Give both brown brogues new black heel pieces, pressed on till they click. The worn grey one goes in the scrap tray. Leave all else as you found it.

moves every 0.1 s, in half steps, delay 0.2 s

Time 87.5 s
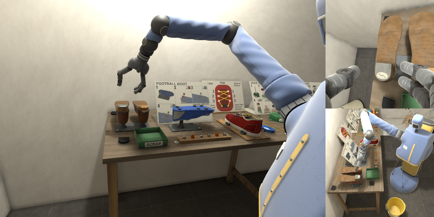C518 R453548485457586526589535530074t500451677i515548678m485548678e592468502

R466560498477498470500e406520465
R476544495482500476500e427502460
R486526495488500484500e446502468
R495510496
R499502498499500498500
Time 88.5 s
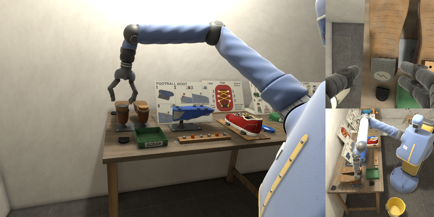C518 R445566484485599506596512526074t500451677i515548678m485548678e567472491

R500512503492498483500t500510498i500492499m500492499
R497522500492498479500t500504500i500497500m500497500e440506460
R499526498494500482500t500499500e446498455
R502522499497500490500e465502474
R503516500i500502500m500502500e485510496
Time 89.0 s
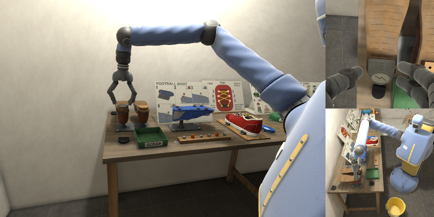C518 R445570484497600501596502527064t500457676i515543678m485543678e560472485

R503508500i500501500m500501500
hold
hold
Rt500505500i500495500m500495500
hold
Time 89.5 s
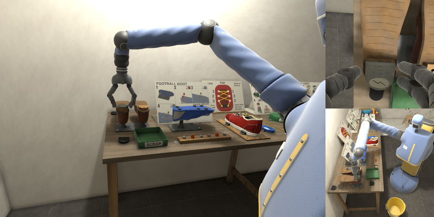C518 R445573485500600501596500527068t500454677i515545678m485545678e556472482

Rt500505500i500495500m500495500
Rt500505500i500495500m500495500
Rt500505500i500495500m500495500
Rt500505500i500495500m500495500
Rt500505500i500501500m500499500
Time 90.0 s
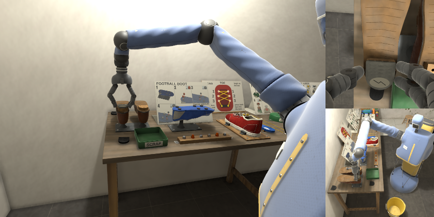C518 R445573485500600501596500527056t500460677i515539678m485539678e556472482

Rt500507499i500494499m500494499
Rt500523493i500481496m500482496
Rt500537485i500469491m500470491
Rt500541482i500466489m500467489
Rt500542481i500465488m500466488
Rt500541482
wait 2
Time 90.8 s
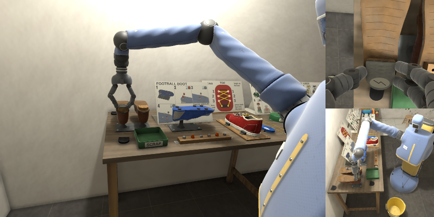C518 R445574485500600501596499526048t500465676i515537678m485536678e556472482

R502492496
R502486496
R500480497
R500476497
R502480496
R500484497
R500480497501500502500
R502480496502500506500
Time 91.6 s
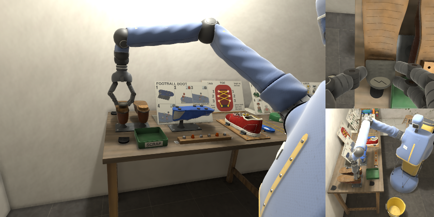C518 R445570485500600501596500527048t500465676i515536678m485536678e556471481

R502486496
hold
hold
hold
R502496499
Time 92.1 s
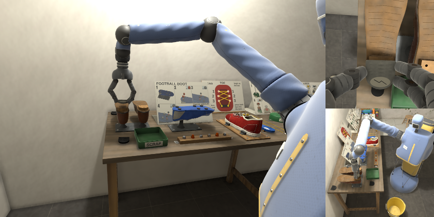C518 R445567484497600501596502527048t500465676i515536678m485536678e559469482

hold
hold
R502496499
hold
hold
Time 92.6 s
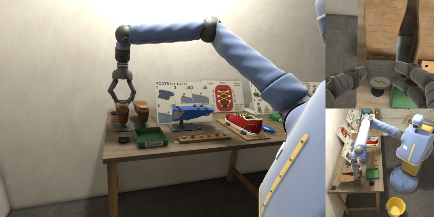C518 R445567485497600501596502527048t500465676i515536678m485536678e559469482

hold
R510484493505502506500
R516470488509506516500
R528468481512510529500
R538478474515514536500
R548482467515516544500
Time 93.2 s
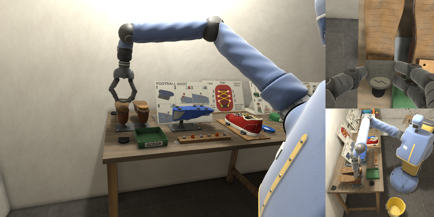C518 R446564484492600505597507525048t500465676i515536678m485536678e565467485

R552480459514518549500e620508560
R566482448509522546500e609508548
R585490433497528532500e589508535
R593510430484534515500e558506524
R585544436472536489500e514510512
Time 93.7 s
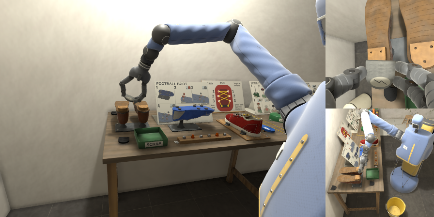C518 R460559476455587521589543512048t500465676i515536678m485536678e595467502

R569574446464536469500e475518506
R558596457464534459500e449528506
R543602468469530458500e436538508
R527606480477522462500e429546508
R512596489484512469500e432546506
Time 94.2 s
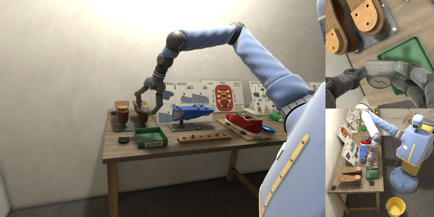C518 R482573461471595513591532472048t500465676i515536678m485536678e597470505

R504570495490506480500e449538506
R502542496493504488500e468526504
R502516499
R502502499
hold
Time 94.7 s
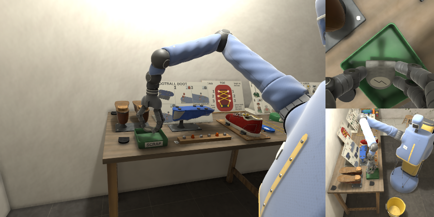C518 R486596458496600502591505458048t500465676i515536678m485536678e583479505

hold
hold
hold
R498498497
hold
hold
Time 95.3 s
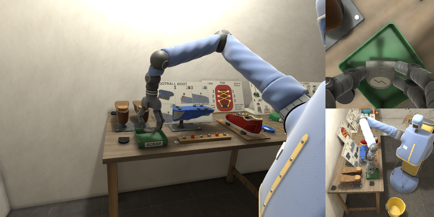C518 R486597458496600502591504458048t500465676i515536678m485536678e582479506

hold
R499512488499500496500
R497528482497502492500
R496540488498502494500
R499540496
R502530496
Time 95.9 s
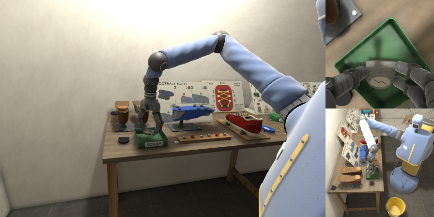C518 R486600456499600501591501458048t500465676i515536678m485536678e578481505

R500514497t500531489i500473492m500473492
R500504497t500511497i500491498m500491498
Rt500499500i500501500m500501500
Rt500498500i500502500m500502500
Rt500497500i500503500m500503500
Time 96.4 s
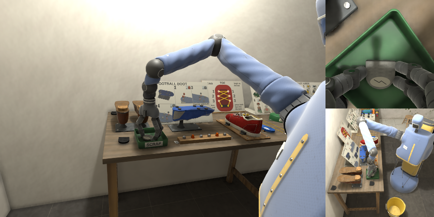C518 R485607456500600501590500457049t500465676i515536678m485536678e576485506

Rt500497500i500504500m500504500
hold
Ri500504501m500505501
Ri500504501
Ri500504501m500504501
Rm500504501
Ri500504501
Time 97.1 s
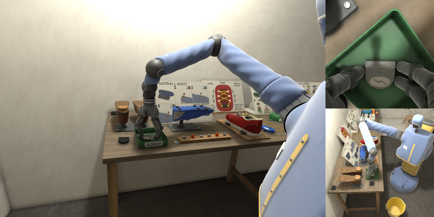C518 R485607456500600500590500457059t500460676i515542678m485541678e576485506

Rm500504501
Ri500504500
R502490496m500504500
R502476496t500495500i500506500m500507500
R502460496503502508500t500492500i500505500m500507500e522480499
R503446498505504514500i500503500m500504500e538474501
R502420496510508523500i500501500m500501500e556468505
R496402495512516529500t500498501e564466505
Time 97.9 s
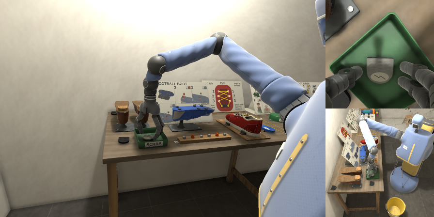C518 R485601456497600502590504456071t500454676i515548678m485548678e578483505

R476406488504530529500e540470497
R452424483498544527500t500499500
R430456480492554519500
R420488477487556510500
R415506477484558505500e425518476
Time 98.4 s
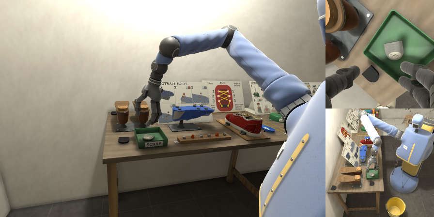C518 R480580454475596509574525438074t500451677i515548678m485548678e589473505

R420518477481556502500e422524476
R433546480481552492500e412538476
R448572487483544480500e404552475
R470582493486528475500e414556479
R488576497489514476500e432550483
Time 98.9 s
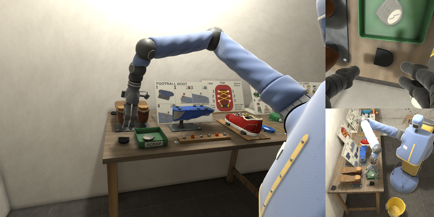C518 R459584448479598507531513406075t500451676i515548678m485548678e568478496

R499554498494506482500
R500534497497504490500
R500514497499502496500
hold
hold
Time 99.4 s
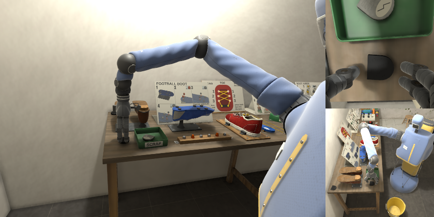C518 R455603447500600500517500401075t500451676i515548678m485548678e552489491

R500498497
R500502497
R500506497
R502508499
R502508499
R500508497t500506500i500496500m500496500
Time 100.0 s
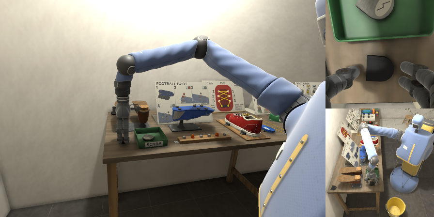C518 R454604447500600500517500401075t500451676i515548678m485548678e551490491

R500508497t500502500i500498500m500497500
R500508497t500508499i500494499m500494499
R500508497t500499500i500499500m500500499
R500508497m500501500
R502508499i500502500
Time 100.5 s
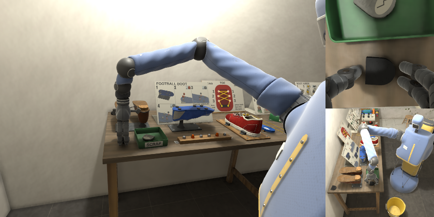C518 R455607447500600500517500401069t500454676i515546678m485546678e550492492

R500498497
hold
R500498497
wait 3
Rt500502500i500499500m500499500
Rt500505500i500495500m500495500
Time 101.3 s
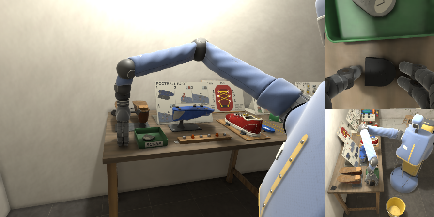C518 R454608447500600500517500401069t500454676i515545678m485545678e550493492

hold
Rt500505500i500495500m500495500
Rt500505500i500495500m500495500
Rt500505500i500495500m500495500
Rt500505500i500495500m500495500
Rt500505500i500495500m500495500
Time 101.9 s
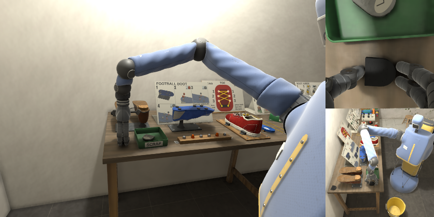C518 R454608447500600500517500401058t500460676i515540678m485541678e550493492

Rt500499500i500501500m500495500
Rt500499500i500501500m500495500
Rt500511498i500492499m500493499
Rt500528491i500479495m500482495
Rt500541483i500469490m500471490
R500482497501500504500t500541482i500467489m500468489
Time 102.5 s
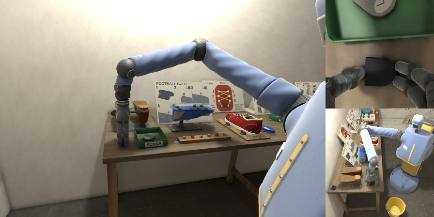C518 R454608447500600500517500401051t500463677i515537678m485536678e550493492

R503458498504500512500t500540482i500466489m500467489
R505426496507500520500t500539483
R506398498510498527500e563452518
R508384504512498533500e580446520
R511378512513498538500e591450524
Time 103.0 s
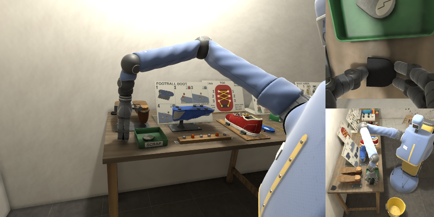C518 R455602447494600502517503401045t500468675i515535678m485535678e556488495

R517382530515498536500e597460529
R523388548518498537500e605470533
R532408566518496531500e605484536
R540428583520496523500e602496539
R539458596511496502500e577506532
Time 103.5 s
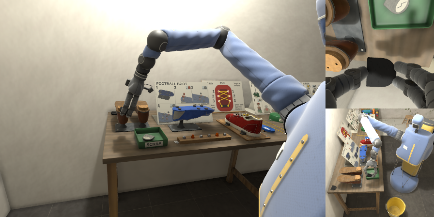C518 R457571452462591513515520403045t500468675i515535678m485535678e582475502

R539486601500498477500e539510518
R530504593489498458500e495494494
R524510575480498447500e457468462
R516516551480498450500e434456445
R511526534482498459500e428466447
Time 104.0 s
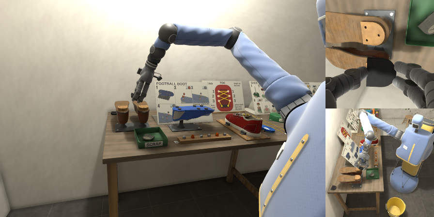C518 R467559481464592516520525405045t500468675i515535678m485535678e598474508

R508532521488500474500e442490469
R503532508495502486500
R503520500
R500506497502500499500
hold
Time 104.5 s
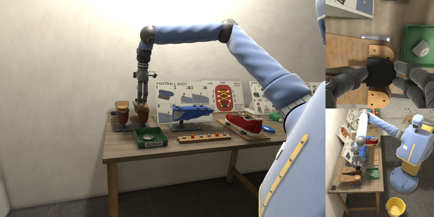C518 R470566490494600503526504404045t500468675i515535678m485535678e585468498

hold
R511506502498500494500
R522512506494502489500
R521512504494502492500
R513508500
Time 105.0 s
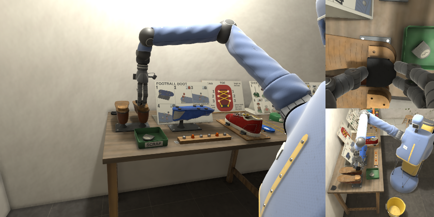C518 R471569490497600503526503404045t500468675i515535678m485535678e583468498

R506506498
R502506496
R500508497
R500508497
R500510497
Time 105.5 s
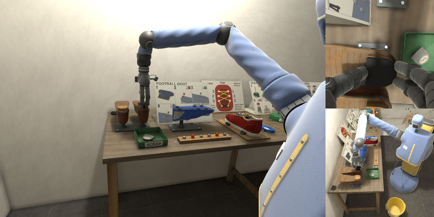C518 R474572491500600500525500403046t500467675i515536678m485535678e583470499

R500512497
R500514497
R500518497
R500522497
R500526497
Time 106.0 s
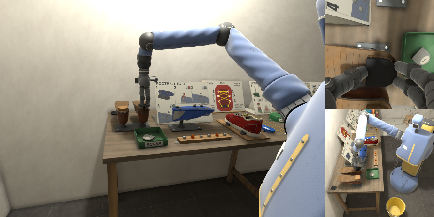C518 R474574492500600500525500403047t500467676i515536678m485535678e583471500

R500526497
hold
hold
R500516497
R500508497
R500500497
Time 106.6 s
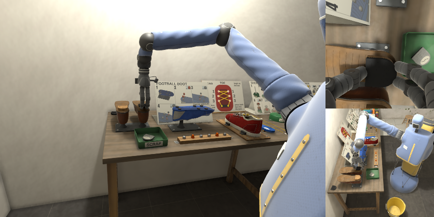C518 R474574492500600499525499403047t500466676i515535677m485535677e583472500

R500494497
R499492496
hold
hold
R499496496t500522493i500482496m500483496
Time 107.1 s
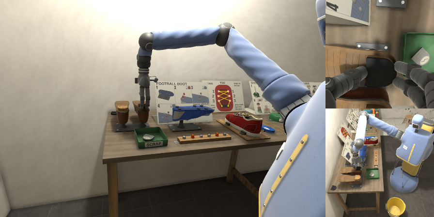C518 R474574492501600499525499403047t500466676i515536678m485535678e583471500

R500498497t500501500i500499500m500499500e499500498
Rt500499500i500501500m500501500
Rt500498500i500502500m500502500
Rt500497500i500503500m500503500
Rt500494500i500506500m500506500
R500498497t500494500i500506500m500506500
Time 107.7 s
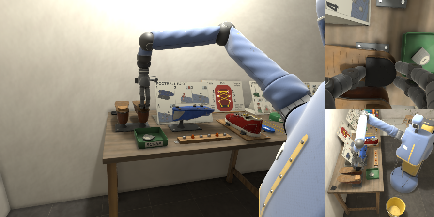C518 R474574491501600500525500403052t500463676i515537678m485537678e583471499

Ri500503500m500503500
hold
R500494497501500502500t500495500i500503500m500504500
R502476496505504506500t500494500i500504500m500505500
R503456498510510513500i500504500
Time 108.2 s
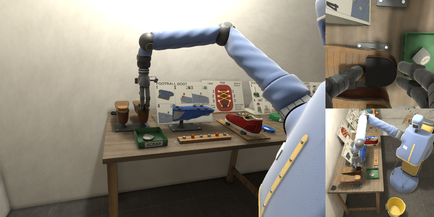C518 R474574492500600500525500403064t500457676i515543678m485543678e583471499

R510444503513520520500
R514444509518532527500
R518454517517542530500e571494522
R521466522514546532500e570502523
R521472524511546534500e570512527
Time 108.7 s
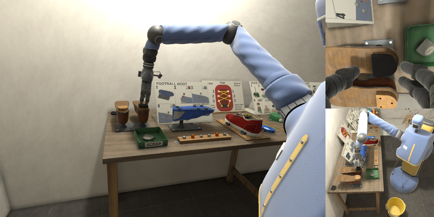C518 R475563493486598511509512401074t500451676i515547678m485547678e595468503

R522474526509546536500
R522474526505546536500
R523478528501546534500
R526484531494548532500e548522521
R526488535489550528500e542520519
